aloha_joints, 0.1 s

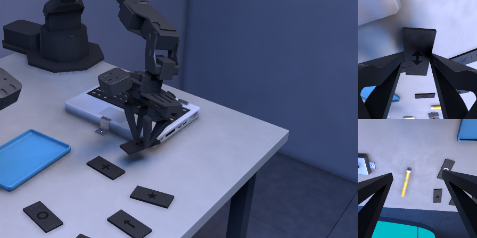R joints 43 14 80 -1 86 44, 376 -178 176, 1 -2 -100, 0 100 -2, 66. L joints 32 40 63 14 74 -88, 498 141 57, -7 -24 -97, 90 -43 5, 33. Camera 938 -631 634, -37 78 -51, 89 46 6
[0.555, 0.697, 1.094, 0.253, 1.286, -1.528, 0.50, 0.757, 0.253, 1.399, -0.024, 1.498, 0.762, 1.00]

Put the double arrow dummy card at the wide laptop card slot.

[0.508, 0.767, 0.963, 0.254, 1.432, -1.881, 0.35, 0.757, 0.253, 1.399, -0.024, 1.498, 0.762, 1.00]
